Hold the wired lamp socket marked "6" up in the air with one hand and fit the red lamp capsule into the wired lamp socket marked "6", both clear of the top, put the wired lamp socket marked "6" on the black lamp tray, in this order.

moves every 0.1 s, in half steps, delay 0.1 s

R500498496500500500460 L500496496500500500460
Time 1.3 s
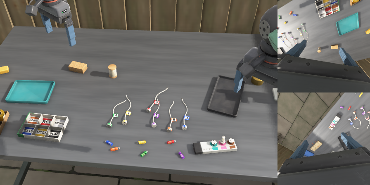C545 R567649388500600500425500567110e590612264 L428650465500600500425500567110e305613439

R496502498500502500460 L506502494500500500460
R488508501500504500460 L519510493500498500460
R479518506500506500500 L535520491500498500460
R471528510500510500460 L551530488500498500460
R461538513502514500460 L565542483500496500463
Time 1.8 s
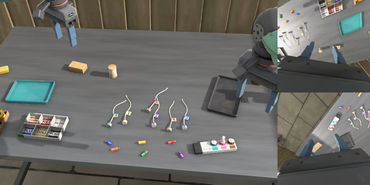C545 R563653389500600499429500570049e590614267 L435655464500600500425500566040e311612442

R451546516502516500475 L580554480500494500500e580484530
R442554518500518500500 L588560479502494500500e590488533
R436560519500520500500 L590562477502496498500e596492531
R436562521500522500500 L590564477500496498500e598498530
R436564523502522500500 L590566477500494498500e604504528
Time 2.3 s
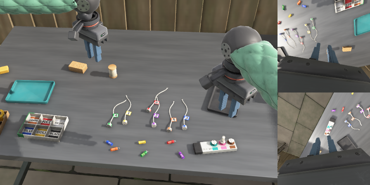C545 R547669395500600500443501582024e589619276 L459672459499600500421500562024e333609450

R436566523502522500500 L590568477500494498500e606508526
R440564520500522500500 L586568478500494498500e605514522
R438566519500522502500 L586570478502494500500e609522520
R440570520502522502500 L586574478502494500500e609524516
R448566518502520500500 L580574482500494498500e601526512
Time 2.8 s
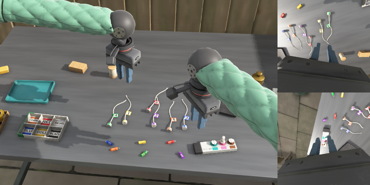C545 R531689402500600500461500592024e586626288 L483692454499600500418499557024e359612455

R451566514500518500500 L574578482500494498500
R461558511502516500500e487534539 L559576484
R473550508502514500500e490526529 L545566489502496498500
R484536505502510500500e492524521 L529550492
R490526499500508500500 L515538493500498498500
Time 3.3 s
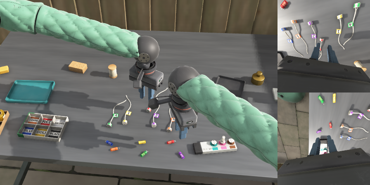C545 R521704405500600500475500597024e583632296 L498712451500600500416500554024e376619456

R496514498 L504520496
L500506496
hold
hold
L500496498
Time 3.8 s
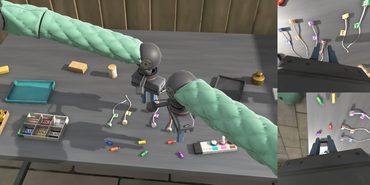C545 R521707405500600500477500597024e583634297 L498715451500600500415500553024e377621457

hold
L500496498
R498494496 L500494496
hold
R500496496
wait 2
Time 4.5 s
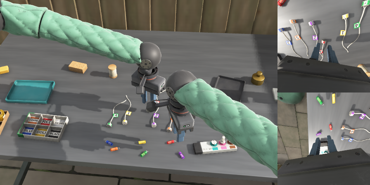C545 R521706405500600500477500597024e583634297 L498715451500600500415500553024e377621457

L500502498
L500508498500498500500
L502518500502496500500
L502524500502496502500
L500526498e526516500
L500526498500498500500
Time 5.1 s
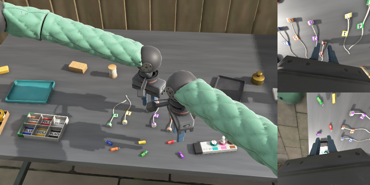C545 R521706405500600500477500597024e583634297 L499720451499600500414499551024e379623457

L498518498
L498512498
hold
hold
L500496498500500500475
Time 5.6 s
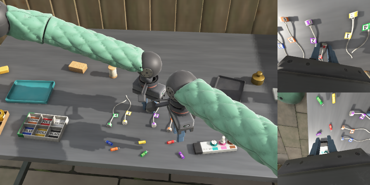C545 R521706405500600500477500597024e583634297 L499724451500600500414500551024e380625457

hold
hold
hold
hold
hold
L500482498
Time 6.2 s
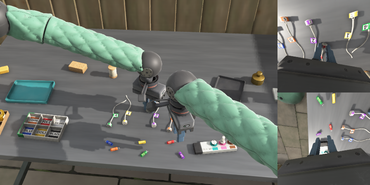C545 R521706405500600500477500597024e583634297 L499724451500600500414500551015e380625457

L500466498
L502446498494504496500
L504434498485508491500e486498501
L508430503475514486500e478508502
L510434503467518481500e476526504
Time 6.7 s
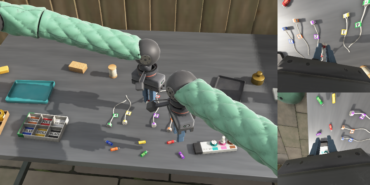C545 R521706405500600500477500597024e583633297 L500710452506599490417511555015e374623457

L512434505462518477500e478536504
L514436507462518475500
L517434507464518473500
L519436508464518471500
L521438510466516469500
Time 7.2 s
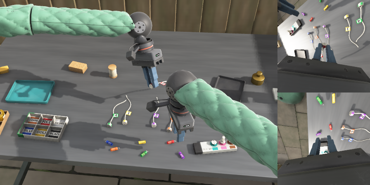C545 R521706405500600500477500597024e583634296 L504693454523586454435549558015e366632458

R498498498 L523440512466516469500e518544501
R492504505 L527440514466516467500e530546502
R483514515 L531442514466514467500e540550501
R474526524500498500500 L533446515467512465500
R468538528500496500500 L533450515469510466500e552572498
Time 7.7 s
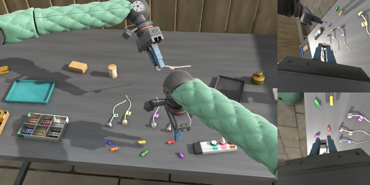C545 R517710409500600500476500597024e581637301 L511678459538557427463581545015e370643458

R476532522 L529454514472508470500e551572494
R487530509502498500500 L523464510478506476500e555572492
R494516500 L520474506483504483500e547564490
R498502496 L514482501489502487500e539550491
L506490498e531530494
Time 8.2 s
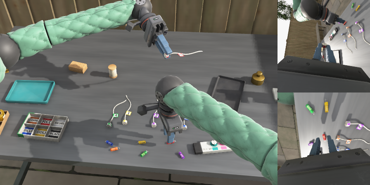C545 R514717412500600500474500597024e579639306 L517669463543534417484594530015e377658457

R500496498 L502496496498500498500e524514496
hold
hold
L500498496
hold
L500496496
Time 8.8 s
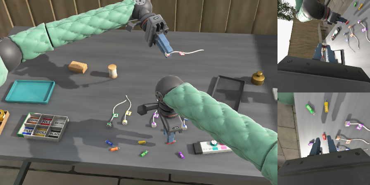C545 R514717412500600500474500597024e579639306 L517669463544533416485594529015e377659457

L500496494
hold
R500498496
hold
hold
R500502498
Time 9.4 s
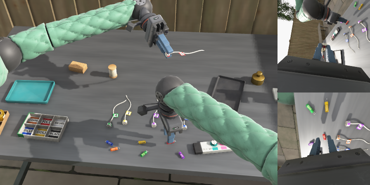C545 R514717412500600500474500597024e579639305 L517669463544533416485594529015e377659457

R500508498
R498516498
R498520498500498500500
R500522498
R500520498
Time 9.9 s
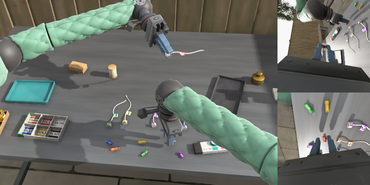C545 R514722412500600500473500596024e579642306 L517669463544533416485594529015e377659457

R498514498
R498508498
hold
hold
R500496498500500500476
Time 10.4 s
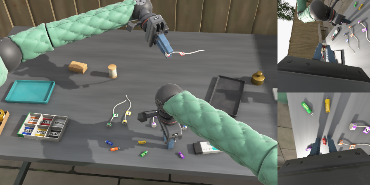C545 R514724412500600500473500596024e579644306 L517669463544533416485594529015e377659457

hold
R500498498
hold
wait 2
R500484498
R500468500
